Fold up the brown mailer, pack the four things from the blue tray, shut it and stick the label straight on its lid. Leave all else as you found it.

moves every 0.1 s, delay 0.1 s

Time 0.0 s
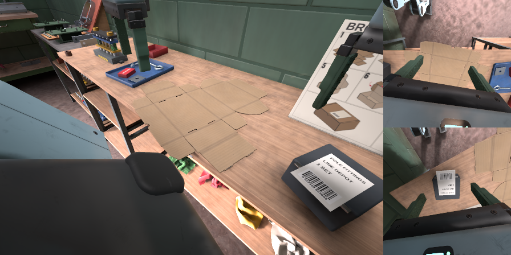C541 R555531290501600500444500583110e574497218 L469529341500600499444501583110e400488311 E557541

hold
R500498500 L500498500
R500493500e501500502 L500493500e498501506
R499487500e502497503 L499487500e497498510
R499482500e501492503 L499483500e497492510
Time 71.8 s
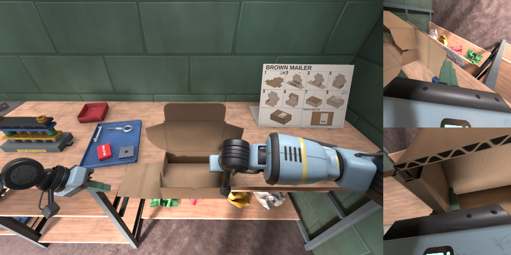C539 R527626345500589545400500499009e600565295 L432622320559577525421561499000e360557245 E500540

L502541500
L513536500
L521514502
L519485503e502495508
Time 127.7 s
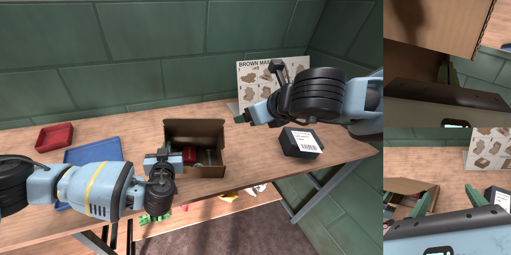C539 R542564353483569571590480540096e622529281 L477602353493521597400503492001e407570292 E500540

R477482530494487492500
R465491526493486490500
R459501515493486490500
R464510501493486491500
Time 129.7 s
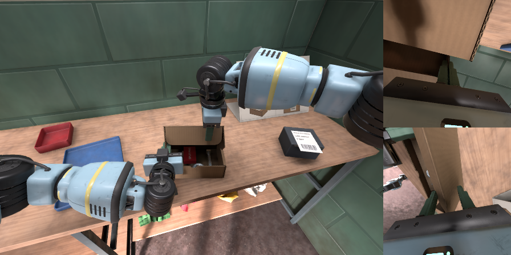C539 R512589354499599513497487599049e577531303 L477602353493521597400502492001e408570292 E500540

hold
L501499500501501499520
hold
L500501500
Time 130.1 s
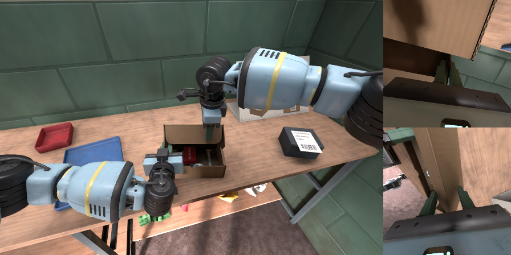C539 R512589355499599514497486599049e576531303 L477602353494521598400503493022e407570292 E500540

hold
R501501501500500500500 L501499492500500500504
L503495473
R501502499501500500496 L503491457500501501500e499503499
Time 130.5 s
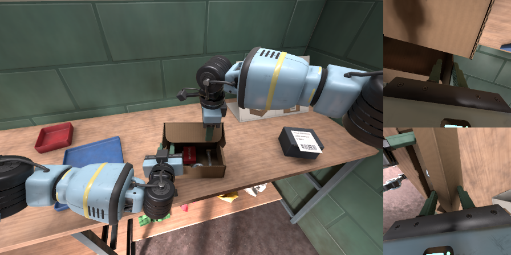C539 R512589355499599513497487599049e577531303 L478601347494521598400503493026e407571292 E500540

R502506494502500500497 L499489451500505504500e492498498
R502511489503500500494 L493489460497506505497e485493496
R502514486503501499500 L489491480490504503500e482487495
R502516487503501499500 L488491498485501501500e482482496
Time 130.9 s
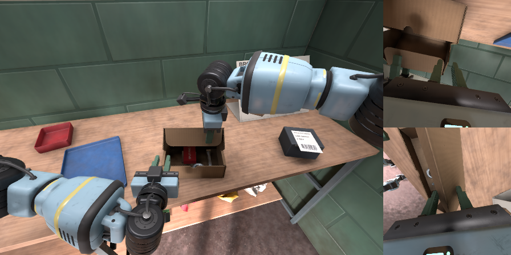C539 R513592351499598518497482598043e580531303 L476597332499527596400498500023e402568290 E500540

R502518488504500500500 L488492506482499500500e484481497
R502518490503500500500 L490493506484499500495e487483498
L495496503491500500500
hold
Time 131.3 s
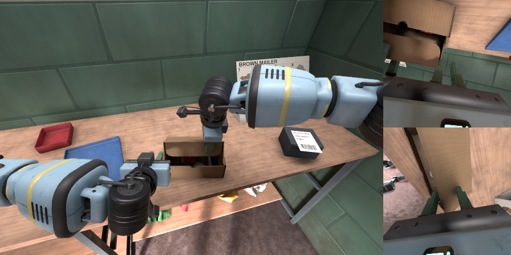C539 R513597347498597523497477597043e583532302 L472594333499546589400499500018e396562289 E500540

hold
R500500501500500500500
hold
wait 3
R501509498 L496499504492500500500
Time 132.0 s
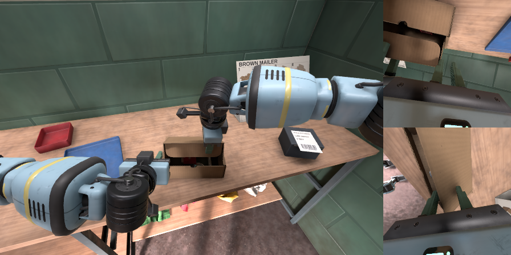C539 R513597347499597523497477597043e583532302 L472594333499547588400499500018e396561289 E500540

R502517495501500499523 L491497508485499501497
R502518491 L490494512482499501500
R502512489500501499538 L491495513482500500500
R501508488500501500500 L492495514482500500497e495482500
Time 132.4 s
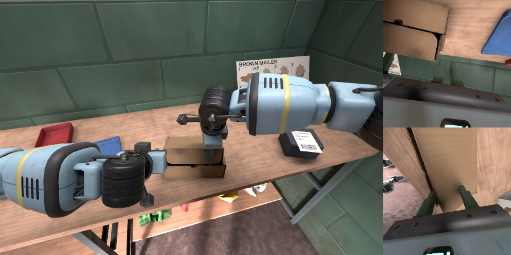C539 R513602344499597524497476597072e584534302 L469592336498564577400498499015e393556288 E500540

R500507487500500500517 L493496514482499500495
R500510488 L494495515482499500500
R500514489499500500497 L494496517482499500500
R500516492 L494497519482499500500
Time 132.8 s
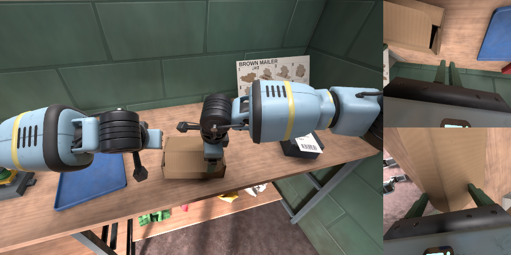C539 R513605340499597525498475597095e586535302 L465590343498582557400499498009e394550289 E500540

R500515494 L495497520482500500497
R500514496 L496498521482500499500
R500510497499500500483 L496499524482499499495
R501491498 L497499526482499500500
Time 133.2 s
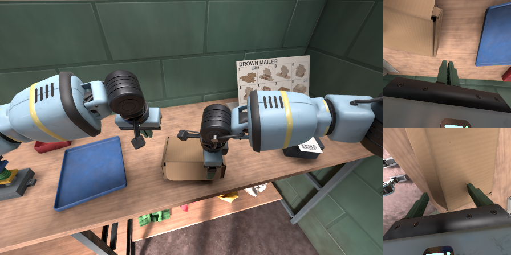C539 R513610339499597525498475597080e586538302 L463589353499596530400500498000e401547294 E500540

R503471497498499500477 L498499524483499500500
R511460500e512476493 L499499514489499500500
R520463500500500500473 L499500505
R527467500
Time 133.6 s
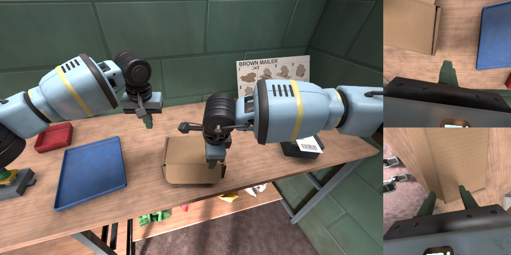C539 R517598338499597524497476597050e591530299 L463588360500599513400500497000e410545298 E500540

R528471499
R518481501
R506494500
hold
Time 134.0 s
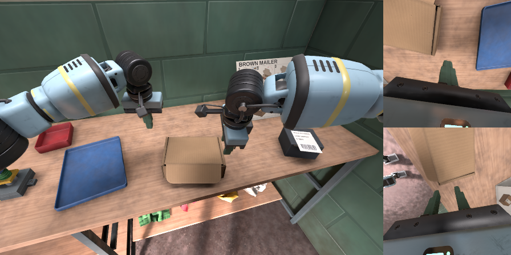C539 R526588338499597524497476597036e598527296 L462589360500599513400500497000e410546298 E500540

hold
hold
hold
R493511496508500499525
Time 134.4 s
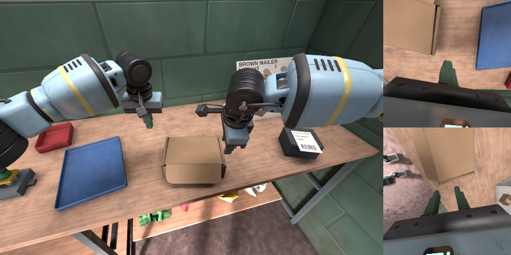C539 R526589338499597526498474597036e598526296 L462589360500599514400500497000e410546298 E500540

R485521492515500499540
R480525489518500500540
R481523490519500501540
R483524490519500500540
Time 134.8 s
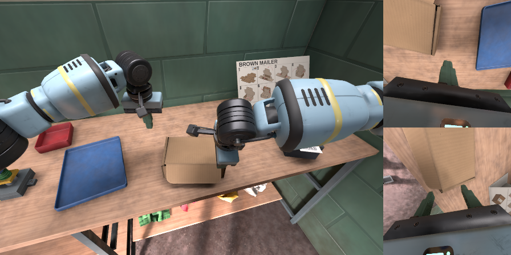C539 R519598334499588548498452588080e594530299 L462589360500599514400500497000e410546298 E500540

R485525492519500500530
R489526495518500500500e479519509
R494526499518500500500e482522508
R497522507515500501500e487521505
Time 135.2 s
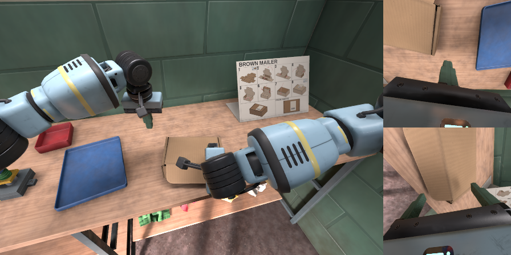C539 R514609332499572570498430572110e585538302 L463588360500599514400500497000e410546298 E500540

R499516513511500501500
R500497514506500500500
R500484509
R500470505
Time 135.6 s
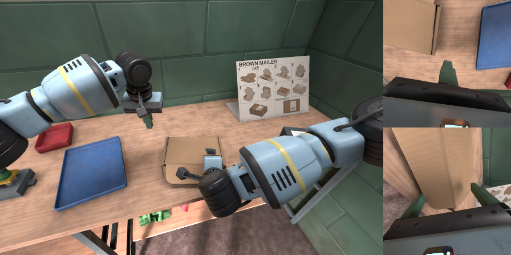C539 R514609337498564576499424564110e584540303 L462589360500599513400500497000e410546298 E500540

R500465502498500500500
R500463503497500500500
R500464505496500500500e507473494
R500467509495500500500e506475494
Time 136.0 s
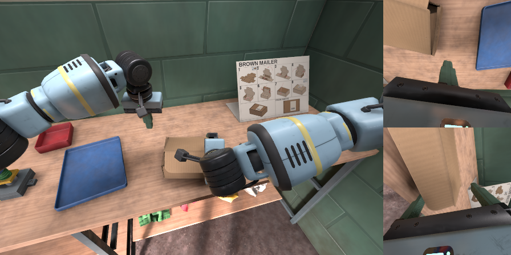C539 R514594338498568574498426568110e587530301 L462589360500599514400500497000e410546298 E500540

R500468512494500500500e507477493
R500470513494500500500
R500471511494500500494
R500476495491500500500
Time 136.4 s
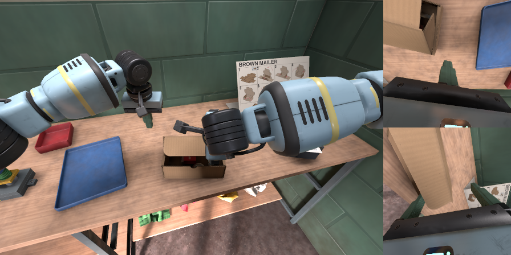C539 R513580343499575566498434575104e589521298 L462589360500599513400500497000e410546298 E500540

R500478481489500500500
R500486482492500500500
hold
hold
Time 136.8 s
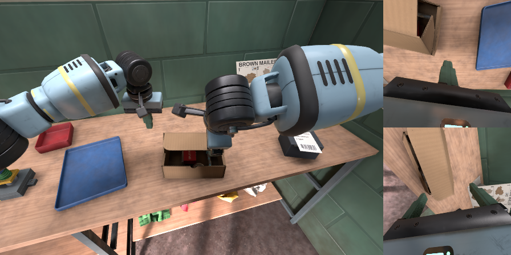C539 R514575337499581559498441581104e590517297 L462589360500599514400500497000e410546298 E500540

hold
hold
hold
R500503521492500500496
R500507539484500500492
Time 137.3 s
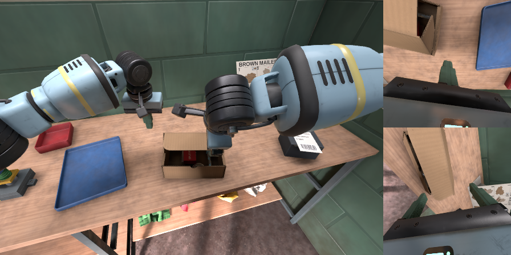C539 R514575338499582558498442582104e590518297 L462589360500599514400500497000e410546298 E500540

R500517533482500500500
R500526515484500500488
R500527504485500500500
R501525503486500500480
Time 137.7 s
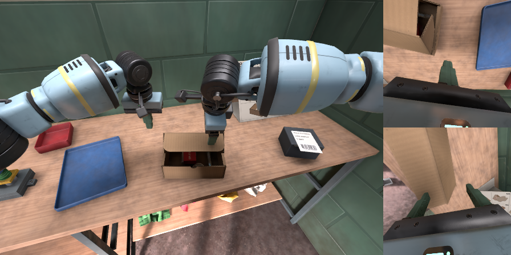C539 R513583349500594535498465594084e584526301 L462589360500599513400500497000e410546298 E500540

R501522503489500500500
R501518503493500500475
R501514502495500500500
R501510502496500500500
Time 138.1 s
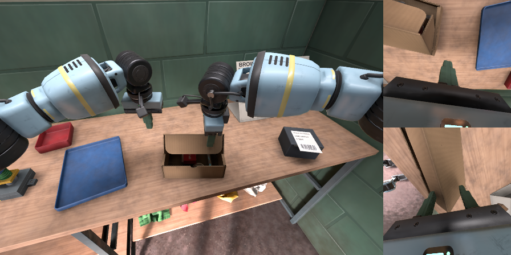C539 R513591350500598520498480598045e581531303 L462589360500599514400500497000e410546298 E500540

hold
hold
R500501501
hold
R500502501
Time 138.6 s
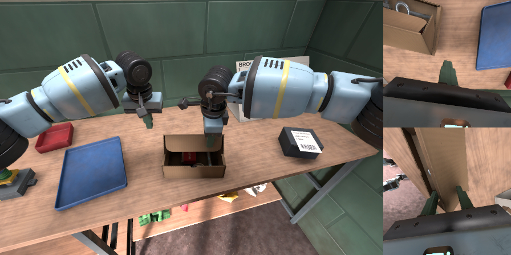C539 R513593350500599517498483599045e581532303 L462589360500599514400500497000e410546298 E500540

R500506497502500500500
R500511492504500500500
R500514490505500500500e509500498
R500516490505500500497e506500499
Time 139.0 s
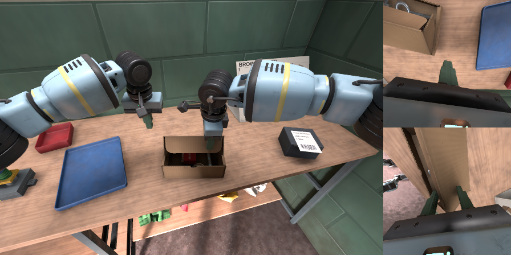C539 R513596348499598521498479598045e583532302 L462589360500599514400500497000e410546298 E500540

R500517492506500500496
R500516493506500500500
R500516494506500500503
R500514496506500500500
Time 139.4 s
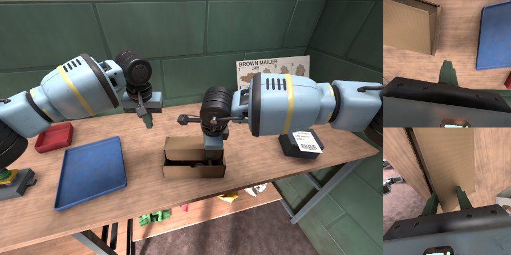C539 R513602345499595531498469595042e585533302 L462588360500599514400500497000e410546298 E500540

R500510498
R500505499
hold
R500501500500500500497
